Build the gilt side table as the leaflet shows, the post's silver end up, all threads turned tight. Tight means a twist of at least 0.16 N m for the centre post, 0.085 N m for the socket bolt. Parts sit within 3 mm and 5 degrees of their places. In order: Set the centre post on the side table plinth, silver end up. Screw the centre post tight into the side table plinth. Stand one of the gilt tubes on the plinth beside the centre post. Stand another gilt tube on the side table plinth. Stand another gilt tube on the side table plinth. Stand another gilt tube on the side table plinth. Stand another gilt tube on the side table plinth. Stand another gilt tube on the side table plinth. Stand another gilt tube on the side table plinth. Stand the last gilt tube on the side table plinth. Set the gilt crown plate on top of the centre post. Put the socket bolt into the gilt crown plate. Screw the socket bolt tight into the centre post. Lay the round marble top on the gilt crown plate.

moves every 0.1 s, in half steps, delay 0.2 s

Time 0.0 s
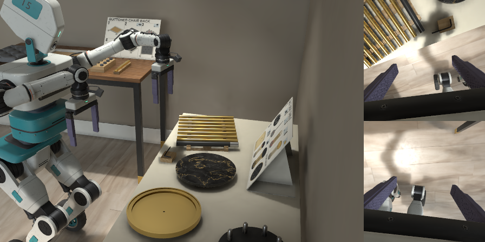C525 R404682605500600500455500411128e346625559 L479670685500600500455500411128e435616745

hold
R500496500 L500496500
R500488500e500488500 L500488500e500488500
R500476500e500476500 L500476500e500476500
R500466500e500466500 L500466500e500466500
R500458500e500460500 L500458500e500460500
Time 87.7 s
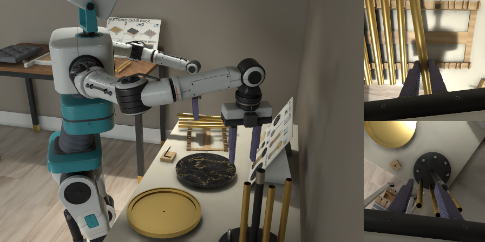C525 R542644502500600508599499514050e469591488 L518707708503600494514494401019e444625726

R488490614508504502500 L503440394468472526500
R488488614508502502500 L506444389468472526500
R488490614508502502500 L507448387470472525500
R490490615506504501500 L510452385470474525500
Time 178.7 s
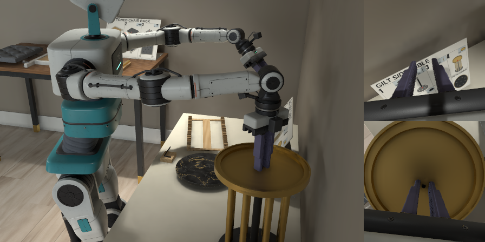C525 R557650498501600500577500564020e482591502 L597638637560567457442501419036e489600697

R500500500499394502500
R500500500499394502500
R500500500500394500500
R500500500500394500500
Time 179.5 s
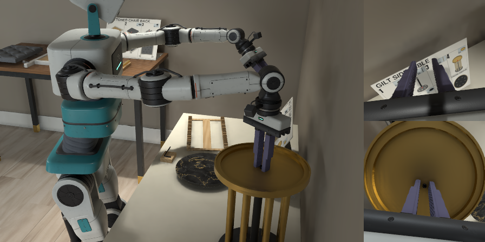C525 R557651498500600499431500573020e482592503 L597638637561567457442501419036e489600697

R500500500499392502500
R500498500499392502500
R500498500499394502500e497494501
R500500500500394500500
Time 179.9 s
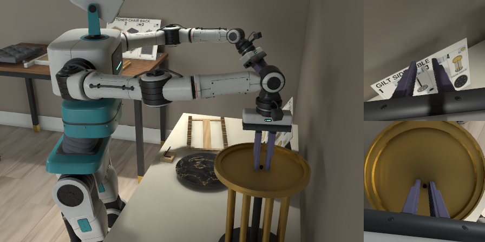C525 R557651498499600499400499500020e483592504 L597638637561567457442501419036e489600697

R498500499500394500500
R500500500499394502500
R502500501499394502500
R500500500500418500480
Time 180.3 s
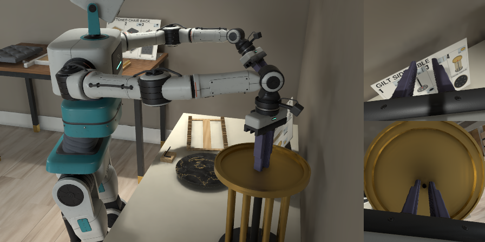C525 R557650498500600499431499427020e482591503 L597638636561567457442501419036e489600697

R500500500500460500500
hold
R500500500
hold
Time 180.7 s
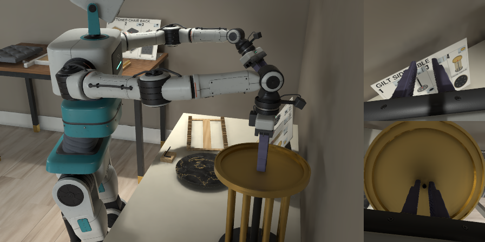C525 R557650498500600498473499404020e482591502 L597638636561567457442501419036e489600697

hold
hold
hold
R500500500500524500500
R500500500500568500500
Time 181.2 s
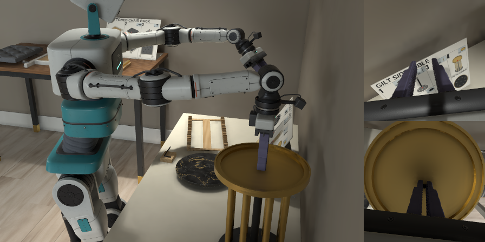C525 R557650498500600498473498404008e482591503 L597638637561567457442501419036e489600697

R500500500501598498500
R499500502501604498500
R499500502501606498500
R501500503501606498500
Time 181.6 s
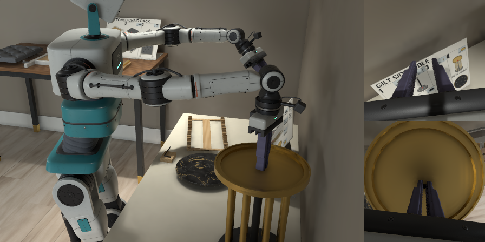C525 R557650498500600498434498425008e482591503 L597638637561567457442501419036e489600697

R501500503501606498500
R501500503501606498500
R501500503501606498500
R502500501501606498500
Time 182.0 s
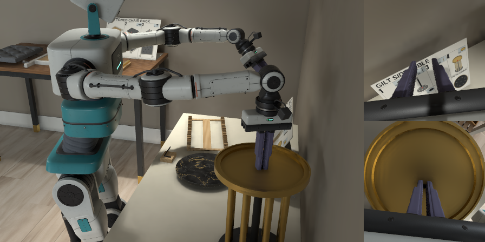C525 R557650498499600499400499496008e483592503 L597638636561567457442501419036e489600697

R502500501501606498500
R502500501501606498500
R502500501501606498500e496492495
R504500502499606497500
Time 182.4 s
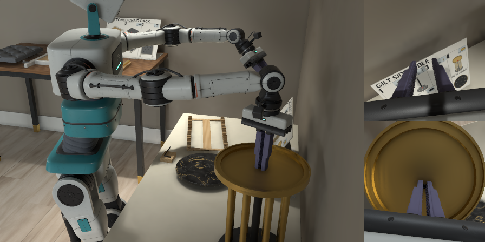C525 R556650498499600500428500570008e483592504 L597638637561567457442501419036e489600697

R504500502499606497500
R502500501499606497500
R502500501501606498500
R503500499501606498500
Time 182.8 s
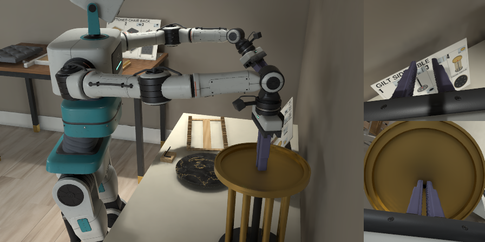C525 R556650498500600500501500600008e482591503 L597638636561567457442501419036e489600697

R503500499501606498500
R503500499499608497500
R503500499499608497500
R503500499501606498500
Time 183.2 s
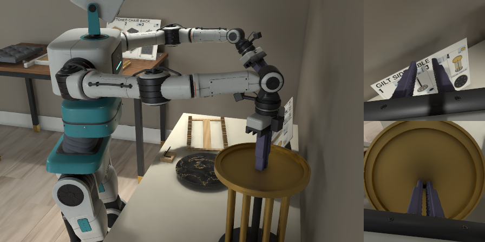C525 R557650498500600500573500568008e482591502 L597638637561567457442501419036e489600697

R503500499501606498500
R503500499498606499500
R501500498498606499500
R501500498501606498500
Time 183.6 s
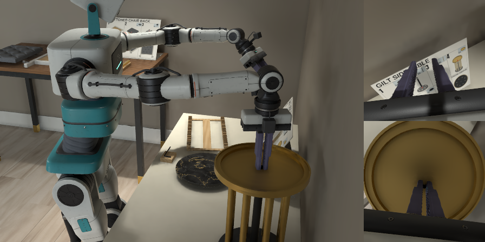C525 R557650498501600499600499493008e482590502 L597638637561567457442501419036e489600697

R501500498501606498500
R500500500501606498500
R500500500498582499500
R500500500500540500500
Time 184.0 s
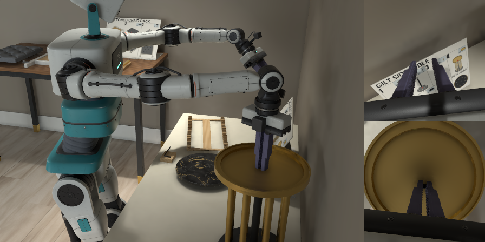C525 R557650498500600499564499423008e482590502 L597638637561567457442501419036e489600697

hold
R500500500
hold
R500500500500500500512
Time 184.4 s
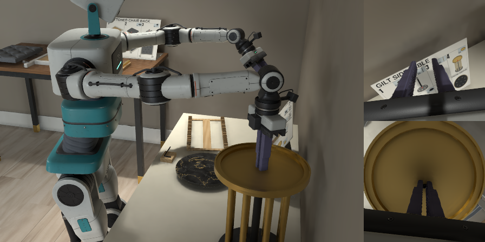C525 R557650498500600499531498405008e482590502 L597638637561567457442501419036e489600697

hold
hold
hold
R500500500500476500500
R500500500500432500500
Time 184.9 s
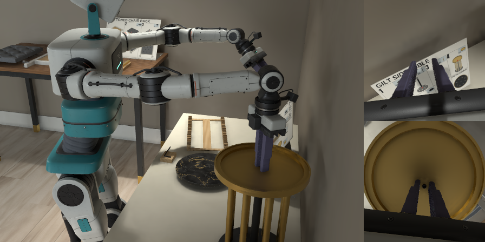C525 R557650498500600498531498405020e482590502 L597638637561567457442501419036e489600697

R500500500500402500500
R500500500499394502500
R500502500499394502500
R502502501500394500500
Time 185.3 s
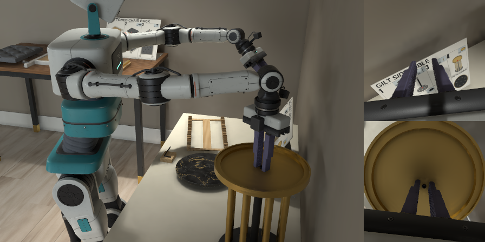C525 R557650498501600499568499427020e481590502 L597638637561567457442501419036e489600697

R500500500500394500500
R500500500500394500500
R500500500499394502500
R500500500499394502500
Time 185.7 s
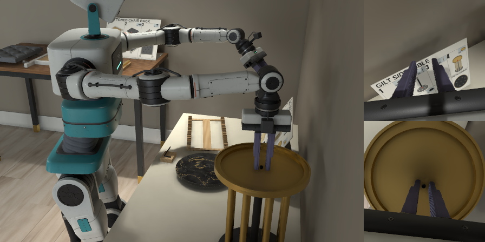C525 R557651498501600499600499499020e481591502 L597638637561567457442501419036e489600697

R500500500500394500500
R500500500500394500500
R500500500500394500500
R500500500500394500500
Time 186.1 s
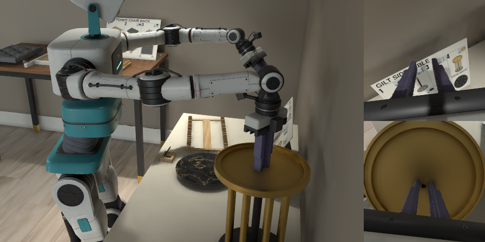C525 R557651498501600500569500572020e482591502 L597638637560567457442501419036e489600697

R500500500499394502500
R500498500499394502500
R500498500500392500500
R500500500500392500500
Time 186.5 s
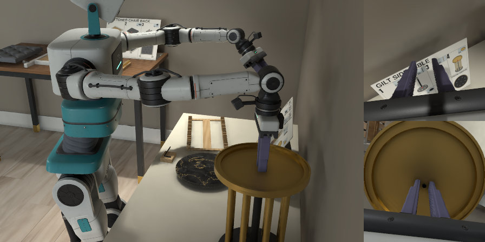C525 R557651498500600500495500600020e482592503 L597638637561567457442501419036e489600697

R500500500499394502500
R500500500499394502500
R500500500499394502500
R500500500501394503500
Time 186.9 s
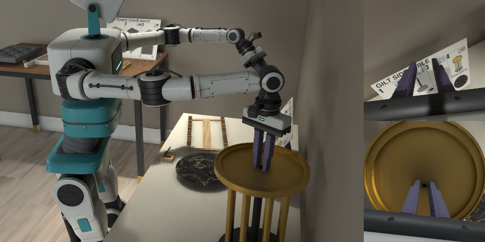C525 R557650498500600500424500565020e483592503 L597638636561567457442501419036e489600697

R500500500502394501500
R500500500500394500500
R498500499499394502500
R500500500499394502500
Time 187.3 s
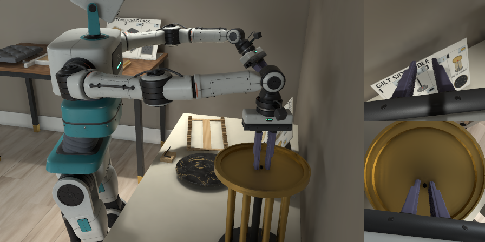C525 R557650498499600499401499490020e483592504 L597638637560567457442501419036e489600697

R502500501500394500500
R500500500500394500500
R498500499499418502480
R500500500499460502500
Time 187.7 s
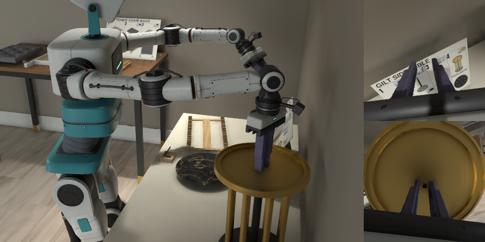C525 R557650498500600499439499421020e482592503 L597638637560567457442501419036e489600697

R500500500
hold
hold
hold
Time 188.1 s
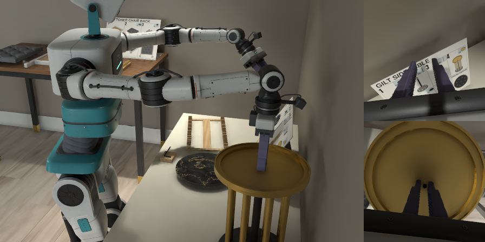C525 R557650498500600498473498404009e482592503 L597638637560567457442501419036e489600697

R500500500500524500500
R500500500500568500500e500494504
R500500500501596498500
R500500500501604498500
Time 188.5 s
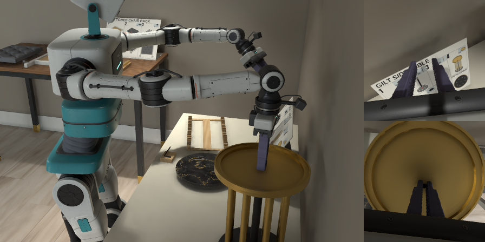C525 R557650498500600498459498409009e482592503 L597638637561567457442501419036e489600697

R501500503501606498500
R501500503500606500500
R501500503500606500500
R501500503501606498500
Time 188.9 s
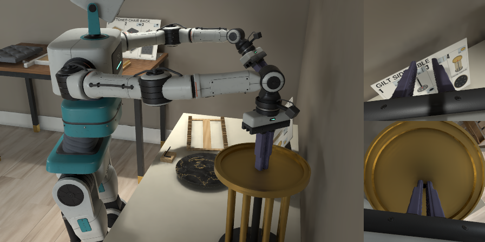C525 R557650498499600499406499466008e483591503 L597638636561567457442501419036e489600697

R502500501501606498500
R502500501501606498500
R501500503499606497500
R502500501499606497500
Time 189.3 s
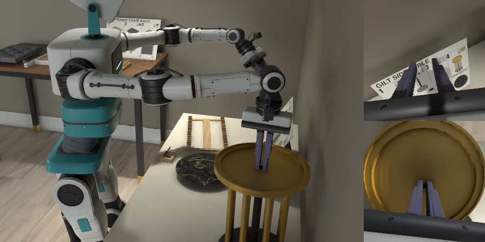C525 R557650498499600500411499545008e483591504 L597638636561567457442501419036e489600697

R502500501501606498500
R502500501501608498500
R502500501501608498500
R502500501501606498500
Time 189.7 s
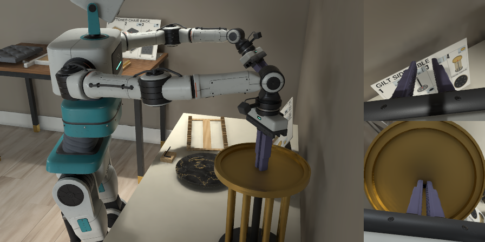C525 R556650498499600500471500596008e482591503 L597638637561567457442501419036e489600697

R502500501499606497500
R502500501499606497500e497490496
R503500499501606498500
R503500499500606500500
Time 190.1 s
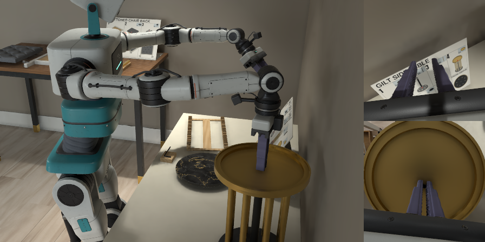C525 R557650498501600500550500587008e482591502 L597638636561567457442501419036e489600697

R503500499500606500500
R503500499499606497500
R503500499499606497500
R503500499501606498500
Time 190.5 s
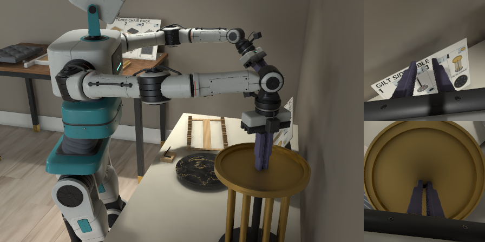C525 R557651498500600499597500524008e482590503 L597638637561567457442501419036e489601697

R501500498501608498500
R501500498499608497500
R501500498499606497500
R500500500501606498500
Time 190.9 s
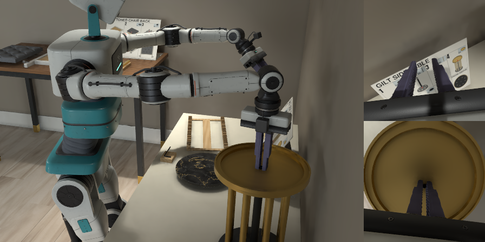C525 R557651498501600499584499446008e482590502 L597638637561567457442501419036e489601697

R500500500500582500500
R500500500500538500500
R500500500500510500500
hold
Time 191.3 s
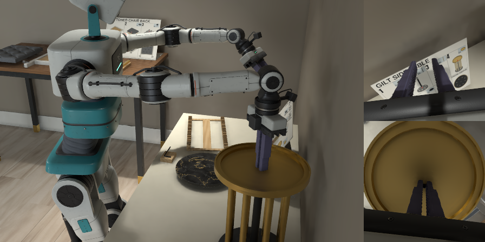C525 R557651498500600498532498405008e482590503 L597638637560567457442501419036e489601697

hold
R500500500500500500511
hold
hold
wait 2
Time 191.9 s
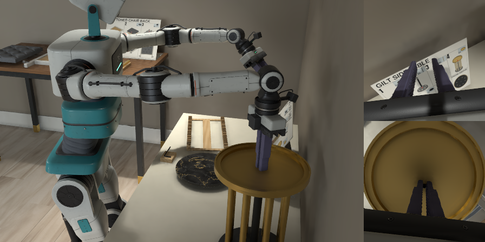C525 R557651498500600498531498405008e482590503 L597638637561567457442501419036e489601697

hold
R500500500500476500500
R500500500500432500500
R500500500500402500500
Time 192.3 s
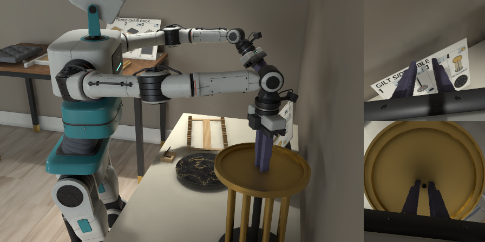C525 R557651498500600498533498406019e482590503 L597638637561567457442501419036e489601697

R500500500499394502500
R500500500499394502500
R500500500500394500500
R501500498500394500500
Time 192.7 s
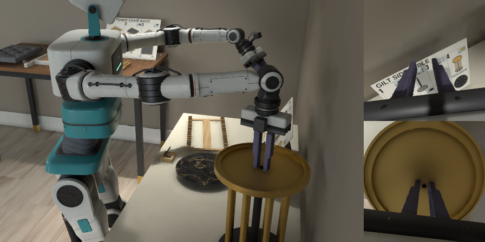C525 R557650498501600499587499451019e481590502 L597638637561567457442501419036e489601697

R501500498499394502500
R501500503499394502500
R499500502500394500500
R498500499500394500500
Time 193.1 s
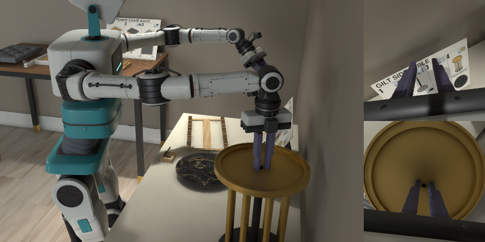C525 R557650498501600499596499529019e482591502 L597638637561567457442501419036e489601697

R501500498500394500500
R502500501499394502500
R500500500499394502500
R500500500500394500500
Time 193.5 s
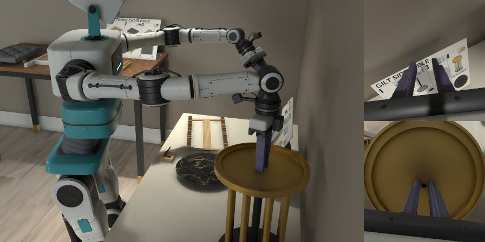C525 R557650498501600500545500590019e482591502 L597638636561567457442501419036e489601697

R500500500500394500500
R500500500499394502500
R500500500499392502500
R500500500499392502500
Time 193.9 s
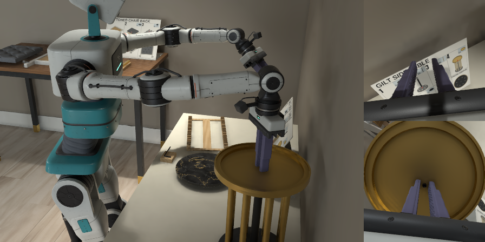C525 R557650498500600500466500594019e482592503 L597638636561567457442501419036e489601697

R498500499501394503500
R500500500502394501500
R500500500500394500500
R500500500499394502500
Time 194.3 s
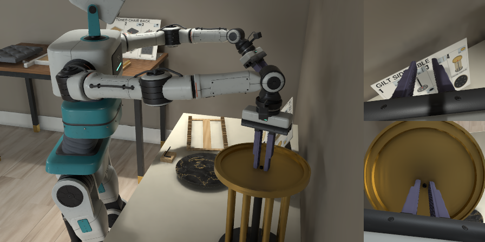C525 R557650498499600500408499539019e483592504 L597638637561567457442501419036e489601697

R500500500499394502500e502494501
R499500502500394500500
R498500499500394500500
R500500500499394502500
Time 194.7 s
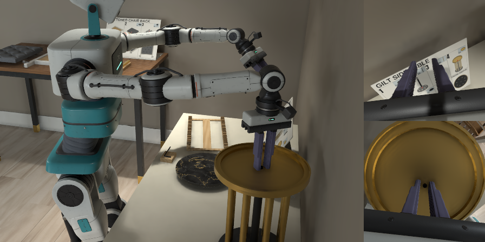C525 R557650498499600499408499460019e483591504 L597638637561567457442501419036e489600697

R502500501499394502500
R502500501500418500480
R499500497500462500500
hold
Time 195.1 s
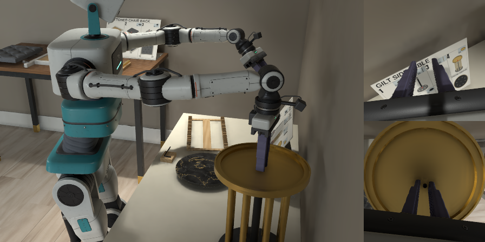C525 R557650498500600498463498407019e482591503 L597638637560567457442501419036e489600697

hold
hold
R500500500
R500500500500524500500
R500500500500566500500
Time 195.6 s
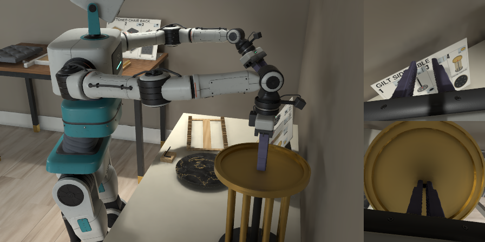C525 R557650498500600498472499404009e482591502 L597638637561567457442501419036e489600697

R500500500500596500500
R500500500500606500500
R499500502501606498500
R499500502501606498500
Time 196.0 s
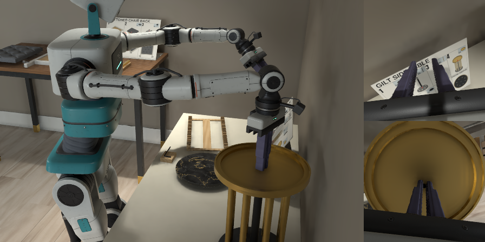C525 R557650498499600499427499432009e482591503 L597638637561567457442501419036e489600697

R502500501501606498500
R502500501500606500500
R501500503501606498500
R501500503501606498500
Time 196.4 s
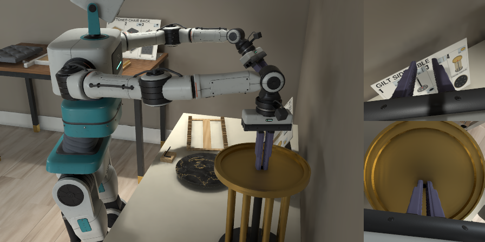C525 R557650498499600499400499506009e483592503 L597638636561567457442501419036e489600697

R502500501501606498500
R502500501501606498500
R502500501501606498500
R502500501501606498500
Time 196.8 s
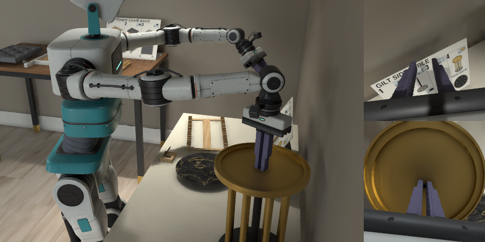C525 R557650498499600500436500577009e483592503 L597638636561567457442501419036e489600697

R502500501499606497500e497490496
R502500501498606499500
R502500501500606500500
R502500501501606498500
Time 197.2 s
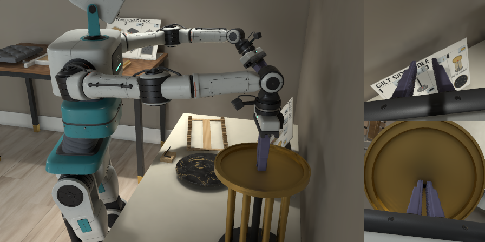C525 R557651498500600500511500599009e482591503 L597638636560567457442501419036e489600697

R502500501499606497500
R503500499501606498500
R503500499501608498500
R502500501501608498500
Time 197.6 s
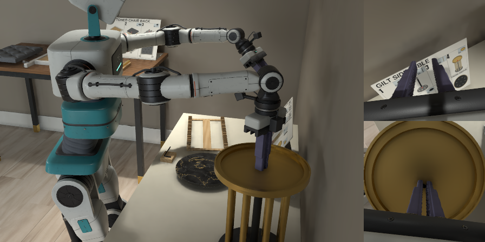C525 R557651498501600499580500560009e482590502 L597638636561567457442501419036e489601697

R503500499499606497500
R503500499499606497500
R501500498501606498500
R501500498501606498500
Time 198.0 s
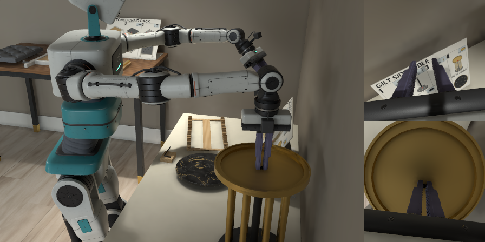C525 R557651498501600499599499483009e481590502 L597638636561567457442501419036e489601697

R500500500500606500500
R500500500500606500500
R500500500500582500500
R500500500500540500500
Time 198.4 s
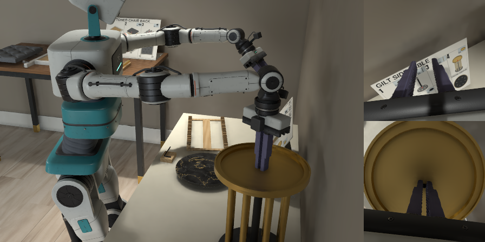C525 R557651498500600499556499417009e482590502 L597638637561567457442501419036e489601697

hold
hold
R500500500500500500511
hold
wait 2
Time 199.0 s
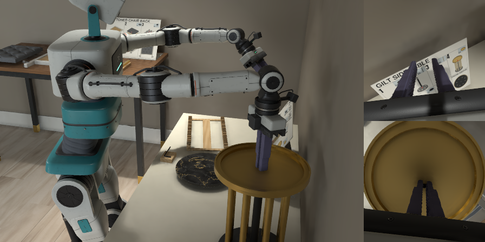C525 R557651498500600498530498405009e482590503 L597638637561567457442501419036e489601697

hold
hold
R500500500500492500500
R500500500500454500500
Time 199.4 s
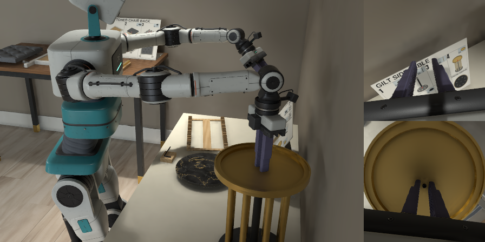C525 R557651498500600498530498405020e482590503 L597638637561567457442501419036e489601697

R500500500500414500500
R500500500500398500500
R500500500500394500500
R500500500499394502500
